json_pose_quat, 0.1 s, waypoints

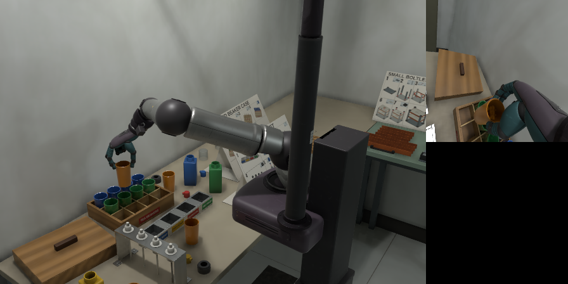R 641 162 262, 0 0 -100, 74 68 0, 46, tips 15 14 124, 24 75 125, 6 76 126, -10 43 56, -22 42 51. Base. Camera -525 1030 1026, 59 -69 -43, -76 -65 0
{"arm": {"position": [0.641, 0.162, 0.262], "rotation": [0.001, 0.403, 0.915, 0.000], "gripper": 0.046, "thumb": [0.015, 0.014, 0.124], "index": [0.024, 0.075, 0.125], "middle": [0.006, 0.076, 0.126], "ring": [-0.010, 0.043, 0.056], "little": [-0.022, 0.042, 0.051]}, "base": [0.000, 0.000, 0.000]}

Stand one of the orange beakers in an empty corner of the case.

{"arm": {"position": [0.642, 0.162, 0.263], "gripper": 0.032, "thumb": [0.016, 0.032, 0.122], "index": [0.023, 0.067, 0.125], "middle": [0.006, 0.066, 0.123], "ring": [-0.010, 0.044, 0.055], "little": [-0.021, 0.041, 0.052]}, "base": [-0.005, 0.020, 0.000]}
